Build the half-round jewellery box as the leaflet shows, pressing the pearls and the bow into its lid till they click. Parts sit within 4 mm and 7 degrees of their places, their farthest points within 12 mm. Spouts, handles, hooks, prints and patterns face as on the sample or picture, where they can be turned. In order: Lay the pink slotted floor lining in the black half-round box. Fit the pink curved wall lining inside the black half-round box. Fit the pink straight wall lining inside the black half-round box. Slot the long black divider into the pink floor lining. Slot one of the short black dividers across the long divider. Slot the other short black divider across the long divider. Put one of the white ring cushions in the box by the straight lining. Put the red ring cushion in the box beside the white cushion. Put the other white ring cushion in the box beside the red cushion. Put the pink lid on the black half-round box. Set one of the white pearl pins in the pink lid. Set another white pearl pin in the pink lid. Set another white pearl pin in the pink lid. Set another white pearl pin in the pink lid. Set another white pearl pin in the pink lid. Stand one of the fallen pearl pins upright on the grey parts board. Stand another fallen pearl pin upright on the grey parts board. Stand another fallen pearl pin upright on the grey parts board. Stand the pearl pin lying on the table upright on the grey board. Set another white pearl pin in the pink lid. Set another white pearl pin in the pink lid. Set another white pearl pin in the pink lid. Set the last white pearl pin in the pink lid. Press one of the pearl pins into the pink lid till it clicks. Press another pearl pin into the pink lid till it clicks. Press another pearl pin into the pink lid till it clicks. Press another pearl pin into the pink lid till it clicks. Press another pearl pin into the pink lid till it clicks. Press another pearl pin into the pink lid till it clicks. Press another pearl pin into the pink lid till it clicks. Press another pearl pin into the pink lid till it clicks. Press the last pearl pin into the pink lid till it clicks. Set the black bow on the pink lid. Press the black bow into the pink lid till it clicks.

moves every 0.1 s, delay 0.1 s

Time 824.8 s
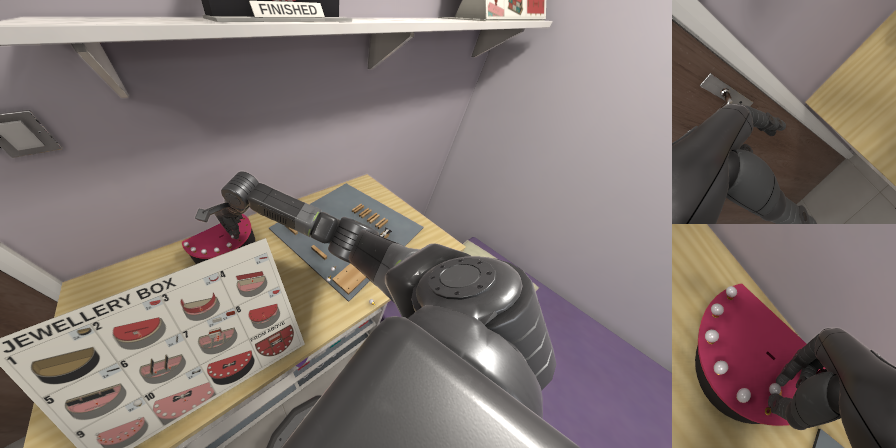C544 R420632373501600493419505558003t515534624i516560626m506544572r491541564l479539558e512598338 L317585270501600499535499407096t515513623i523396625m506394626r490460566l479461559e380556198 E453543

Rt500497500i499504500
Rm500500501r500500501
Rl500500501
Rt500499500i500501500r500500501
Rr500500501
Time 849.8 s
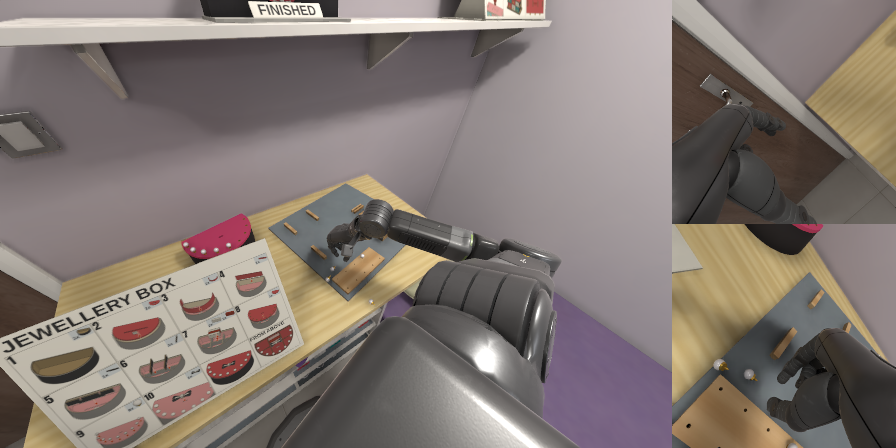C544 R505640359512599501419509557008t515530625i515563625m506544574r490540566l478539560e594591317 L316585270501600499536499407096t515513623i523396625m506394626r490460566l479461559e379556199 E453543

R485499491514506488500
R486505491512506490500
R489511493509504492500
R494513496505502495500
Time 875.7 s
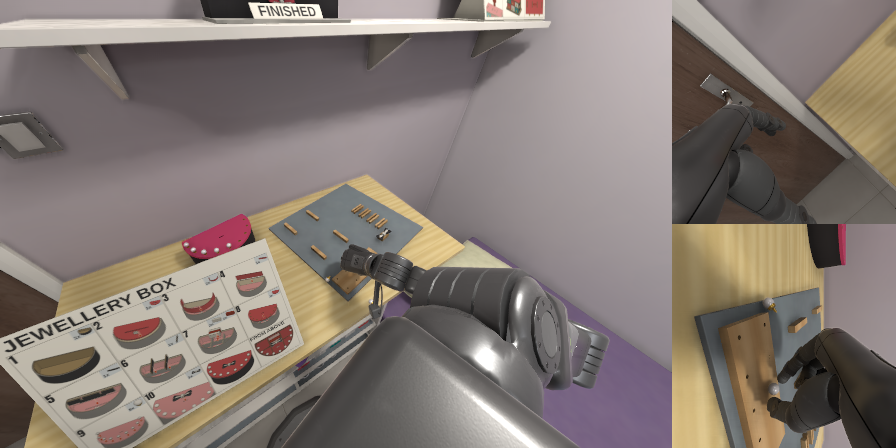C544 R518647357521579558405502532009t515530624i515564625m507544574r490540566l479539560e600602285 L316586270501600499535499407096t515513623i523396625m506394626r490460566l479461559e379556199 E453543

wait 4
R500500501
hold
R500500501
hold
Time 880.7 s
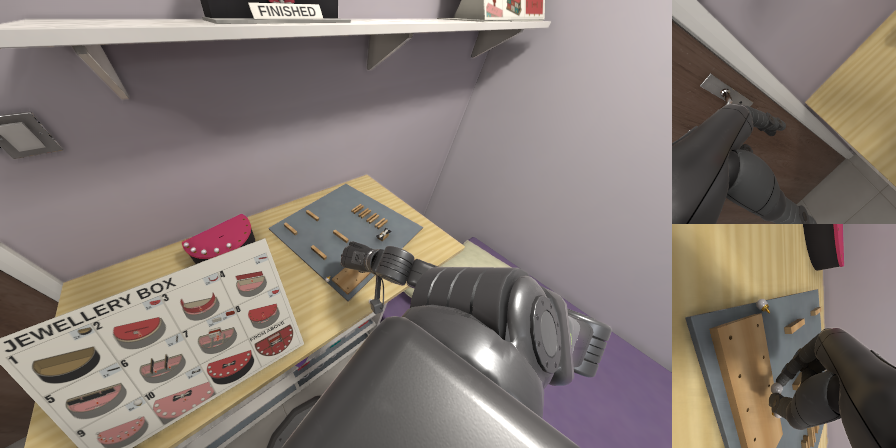C544 R518645357518583553405502530002t515535624i516559625m507545563r490543556l478541551e601598290 L316586270501600499535499407096t515513623i523396625m506394626r490460566l479461559e379556199 E453543

R501497505481498505500
R500497505481498505500
R500496505481498505500
R500497505481497504500e498482523
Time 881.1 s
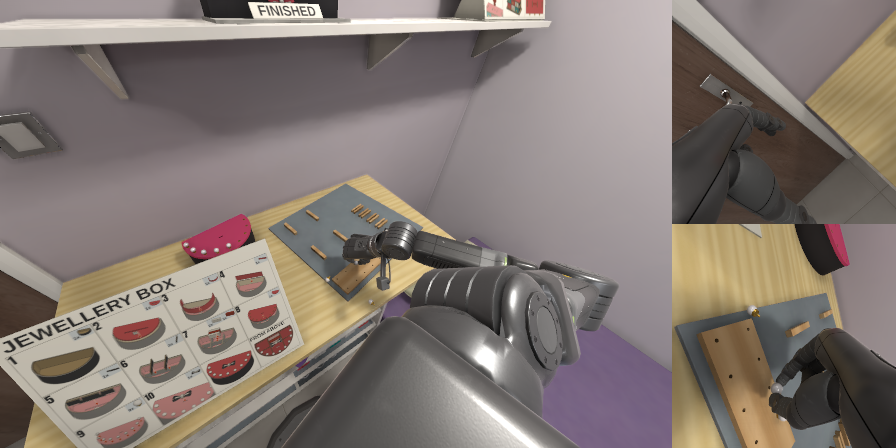C544 R518644358511595530404503527002t515535624i516559625m507545563r490543556l478541551e604586303 L316586270501600499535499407096t515513623i523396625m506394626r490460566l479461559e379556199 E453543

R500497505481497504500e495492518
R499497505481498504500e493496517
R500498504481498505500
R500499504481498505500
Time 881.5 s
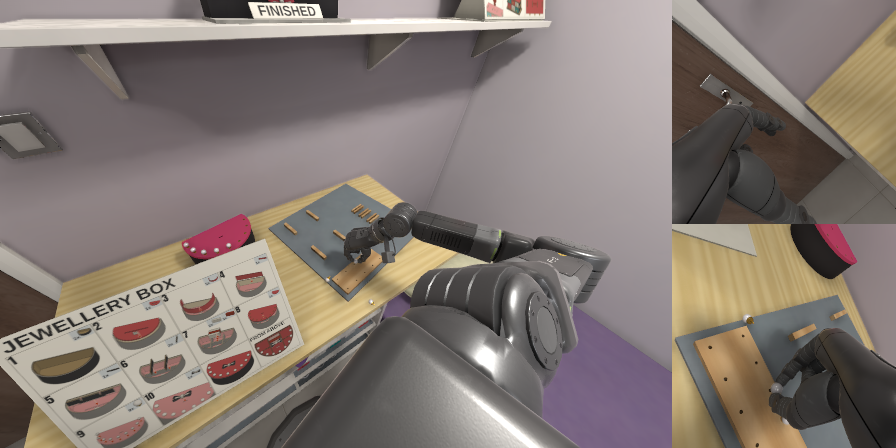C544 R518643359505600504403504522002t515535624i516559625m507545563r490543556l478541551e602581311 L316586270501600499535499407096t515513623i523396625m506394626r490460566l479461559e379556199 E453543

R500500505481498505500
R500500505481497505500
R500500504481497505500
R500500504481498505500
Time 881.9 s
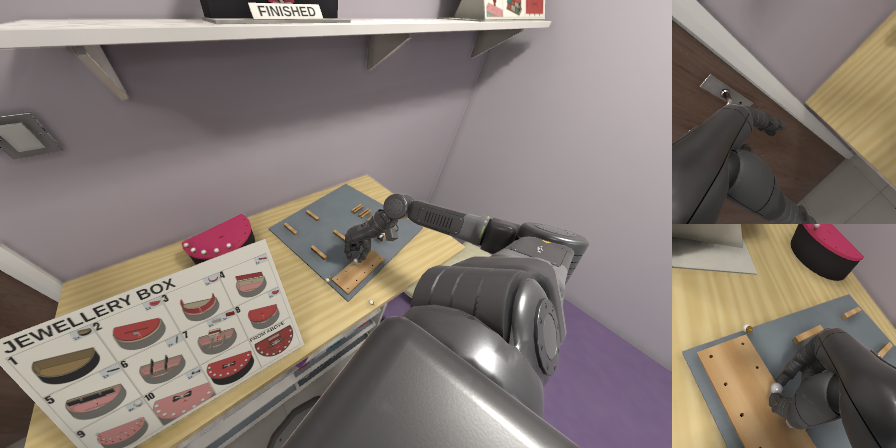C544 R518644360498597474402503517002t515535624i516559625m507545563r490543556l478541551e597580321 L316586270501600499536499407096t515513623i523396625m506394626r490460566l479461559e379556199 E453543

R500501504481498504500
R500501505482498504500
R500501505483498504500
R500501504483498504500
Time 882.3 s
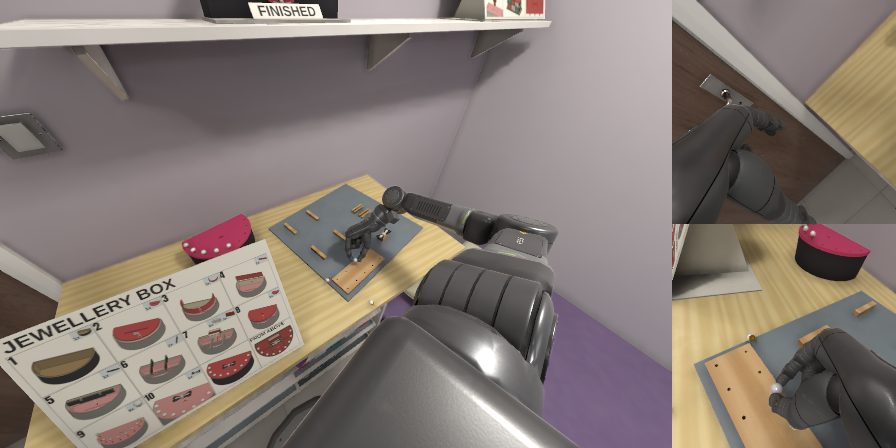C544 R518644361495588453401501514002t515535624i516559625m507545563r490543556l478541551e591582326 L316586270501600499536499407096t515513623i523396625m506394626r490460566l479461559e379556199 E453543

R499502502488498502500
R499504500493499501500
R500503499
hold
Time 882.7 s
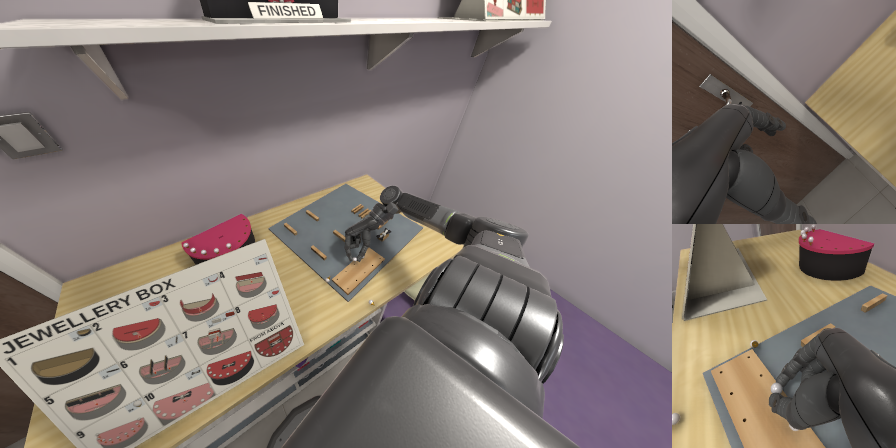C544 R518645362493578438401500512002t515535624i516559625m507545563r490543556l478541551e584588329 L316586270501600499535499407096t515513623i523396625m506394626r490460566l479461559e379556199 E453543

R500500499500500500500
hold
hold
hold
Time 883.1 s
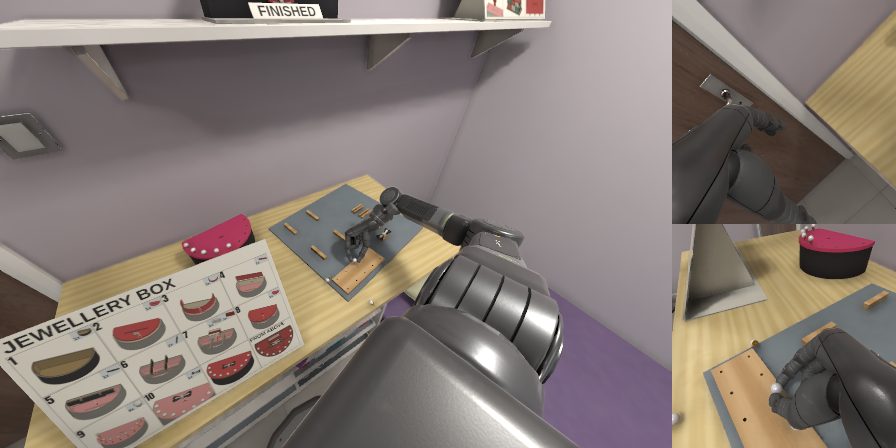C544 R517646362493577437401500511002t515535624i516559625m507545563r490543556l478541551e583589329 L316586270501600499536499407096t515513623i523396625m506394626r490460566l479461559e379556199 E453543

hold
hold
R501498499
Re502495501
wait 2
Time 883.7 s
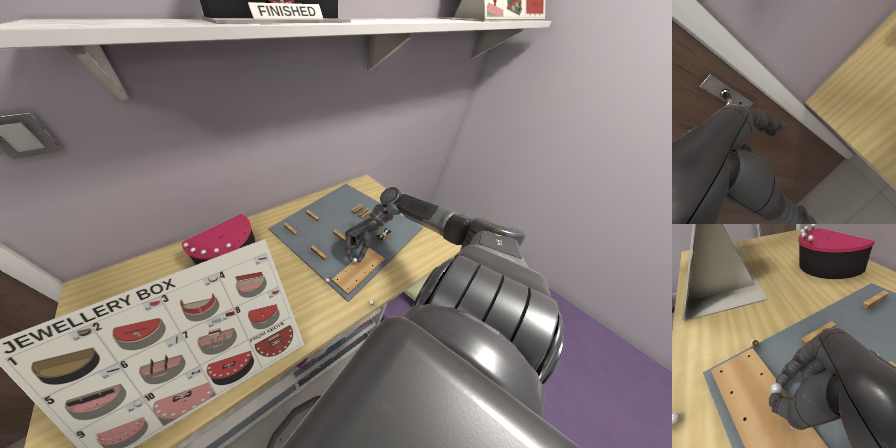C544 R518645362493577437401500512002t515535624i516559625m507545563r490543556l478541551e584588330 L316586270501600499535499407096t515513623i523396625m506394626r490460566l479461559e379556199 E453543

R500499498
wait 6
Rt502507498
hold
hold
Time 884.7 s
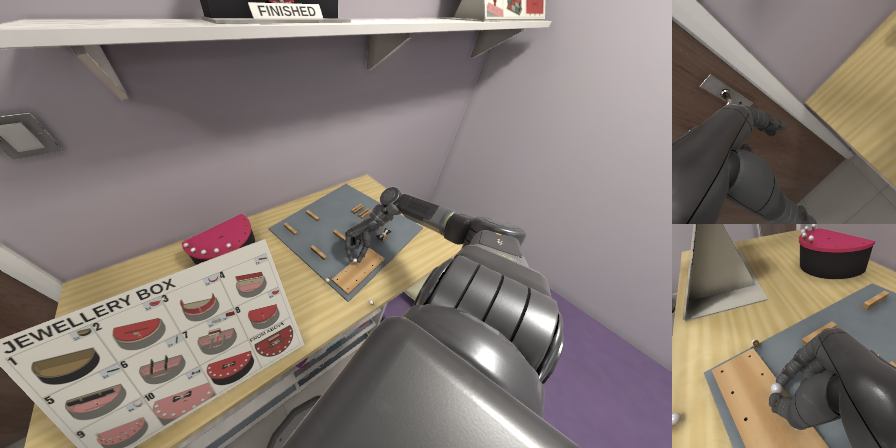C544 R518645362493577437401500512002t515535624i516559625m507545563r490543556l478541551e584587330 L316586270501600499535499407096t515513623i523396625m506394626r490460566l479461559e379556199 E453543

hold
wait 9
R500500499
R499502499
R499503499
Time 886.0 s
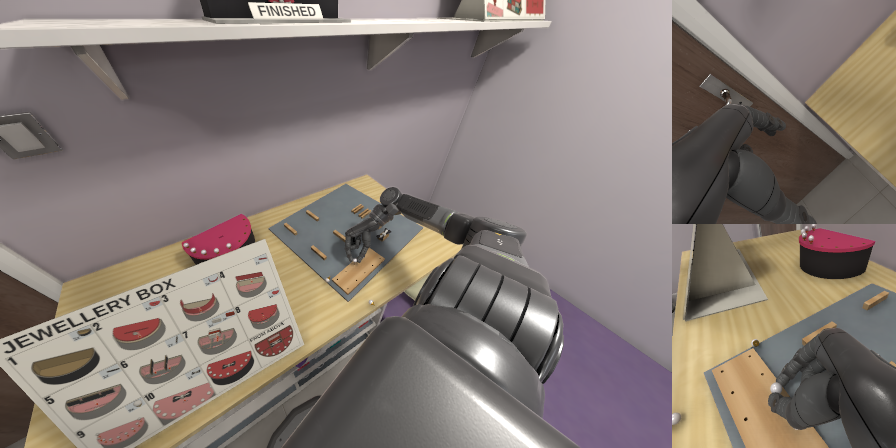C544 R518646362493577437401500512002t516535624i516559625m507545563r490543556l478541551e584588330 L316586270501600499535499407096t515513623i523396625m506394626r490460566l479461559e379556199 E453543

R500502499
R500501499
R500501499
hold
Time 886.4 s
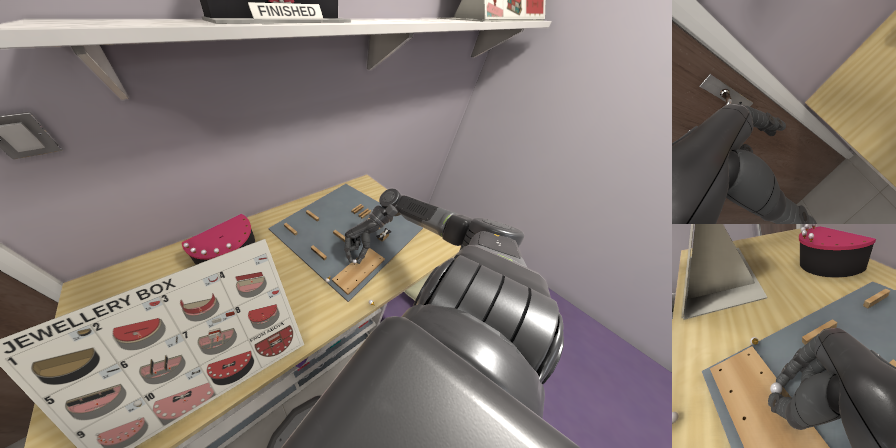C544 R517647362493577437401500512002t516535624i516559625m507545563r490543556l478541551e583588330 L316586270501600499535499407096t515513623i523396625m506394626r490460566l479461559e379556199 E453543

R500500499
hold
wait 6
R501500499
hold
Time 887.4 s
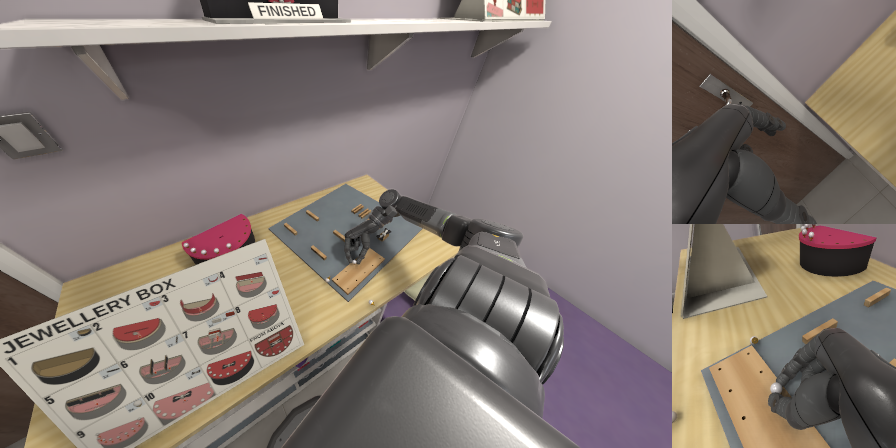C544 R517647362493577437401500512002t516535624i516559625m507545563r490543556l478541551e583589330 L316586270501600499535499407096t515513623i523396625m506394626r490460566l479461559e379556199 E453543

hold
R500500499
hold
hold
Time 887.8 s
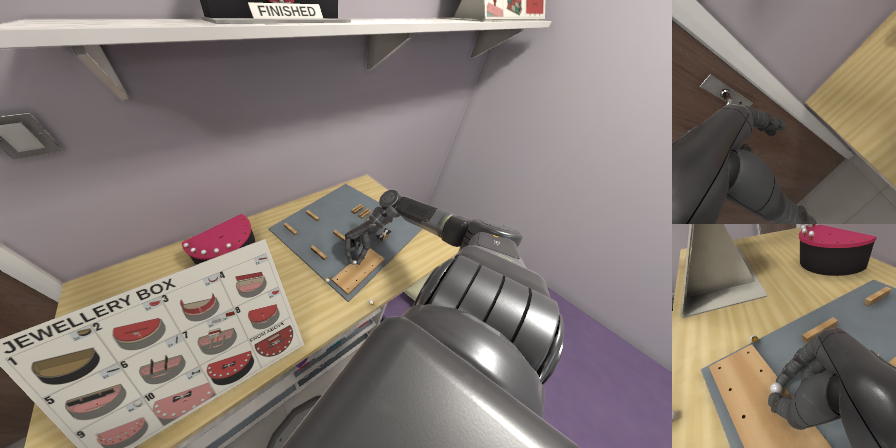C544 R518648362493577437401500512002t516535624i516559625m507545563r490543556l478541551e583589329 L316586270501600499535499407096t515513623i523396625m506394626r490460566l479461559e379556199 E453543

Rt500507498
hold
hold
hold
hold
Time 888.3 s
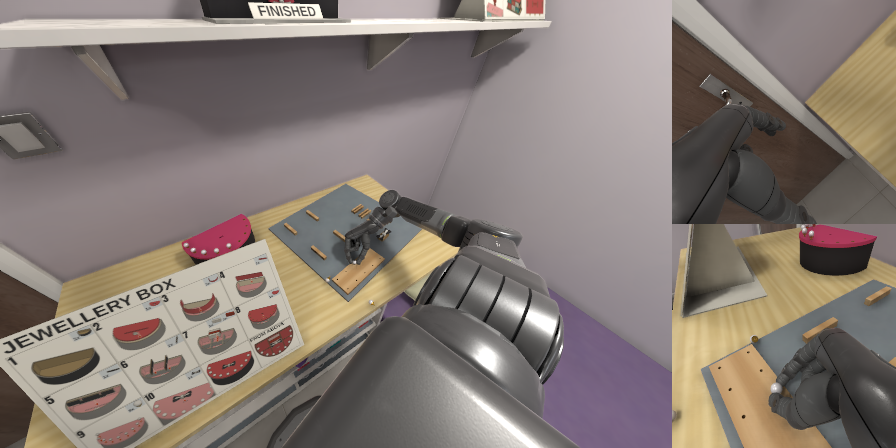C544 R518648362493577437401500512002t515535624i516559625m507545563r490543556l478541551e583589329 L316586270501600499535499407096t515513623i523396625m506394626r490460566l479461559e379556199 E453543

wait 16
Rt500503499i500496499
Rt500501500i500499500
Rt500499500i500501500
Rt500498500i500502500
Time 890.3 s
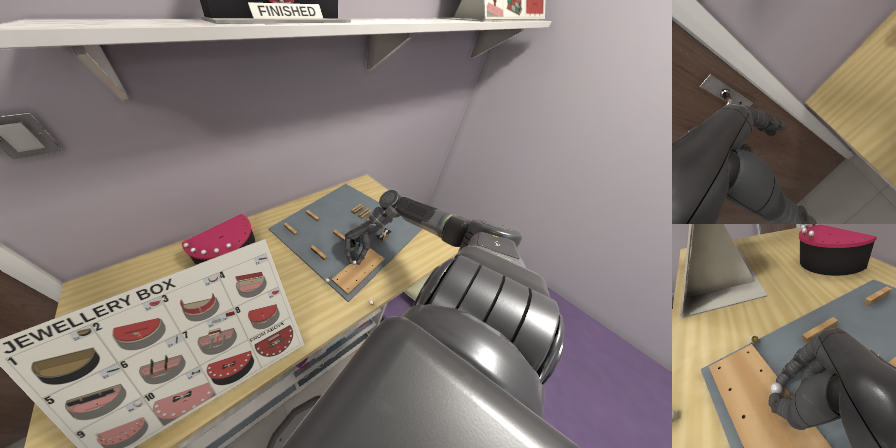C544 R518648362493577437401500512003t515535624i516560625m507545563r490543556l478541551e583589329 L316586270501600499535499407096t515513623i523396625m506394626r490460566l479461559e379556199 E453543

Rt500497500i500502500
hold
hold
hold
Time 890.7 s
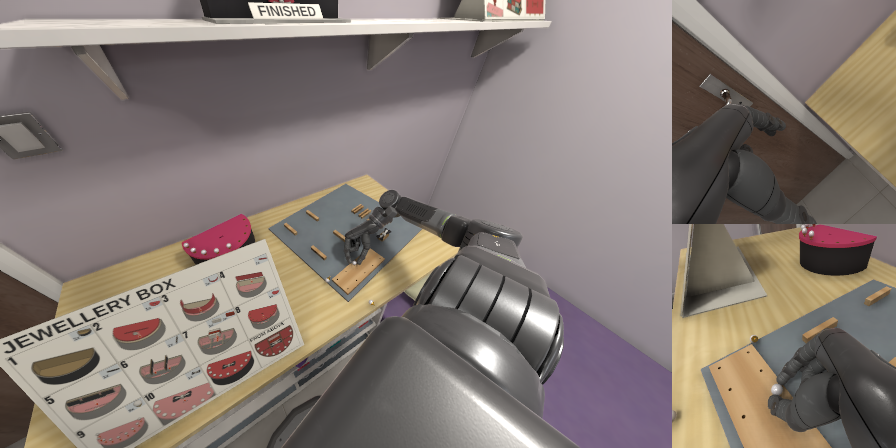C544 R518648362493577437401500512006t515532624i516562625m507545563r490543556l478541551e583589329 L316586270501600499535499407096t515513623i523396625m506394626r490460566l479461559e379556199 E453543

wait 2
R500497500
R500493501
R500488502502501500500t500499500m500499503r500498502l500499501
R498483501504503500500i500501500m500498504r500499504l500499503
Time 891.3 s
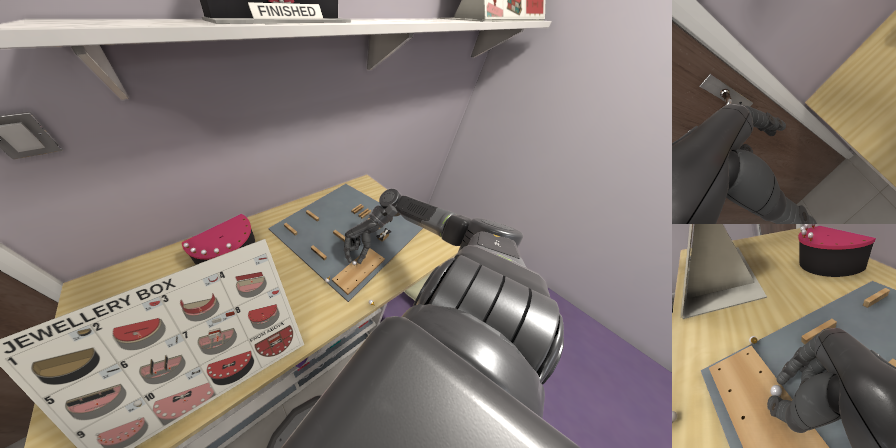C544 R517647362493577437401500512007t515532624i516562625m507545563r490543556l478541551e583589330 L316586270501600499535499407096t515513623i523396625m506394626r490460566l479461559e379556199 E453543

R495484498507506499500t500498500m499499508r500498507l501498506
R492489492511510497500
R489494487515512496500r500500504
R487496485516513496500m500500502r500500502l500500503
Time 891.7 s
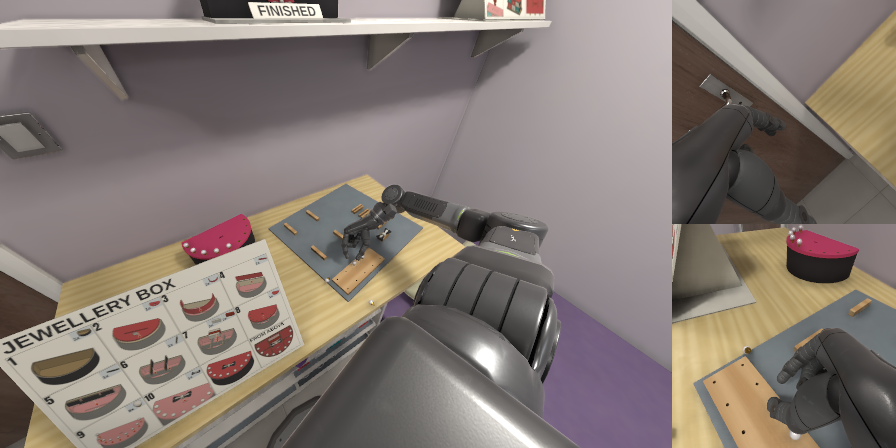C544 R514642361489586450403501524009t515530624i516563625m506544571r490541563l479539557e593579326 L316586270501600499535499407096t515513623i523396625m506394626r490460566l479461559e379556199 E453543

R487496486515513496500m500500502r500500502l500500502
R488496486515513495500m500500502
R487496486515513494500m500500502r500500501l500500501e512491488
R486497485514513493500r500499501e508500489
